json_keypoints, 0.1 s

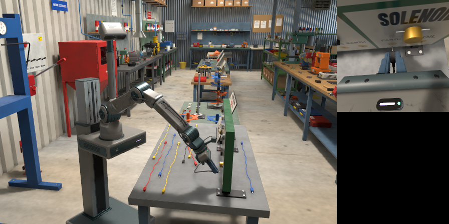R 807 12 88, 51 27 -81, 47 -88 0, 12. Base. Camera 1412 -1194 773, -58 77 -28, 80 60 0
{"arm": {"points": [745.4, -20.8, 185.7, 799.5, 26.0, 88.0, 814.4, -2.1, 88.0]}, "base": [0.0, 0.0, 0.000]}

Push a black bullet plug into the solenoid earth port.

{"arm": {"points": [750.8, -18.1, 185.4, 807.7, 23.5, 87.7, 817.1, 5.9, 87.7]}}
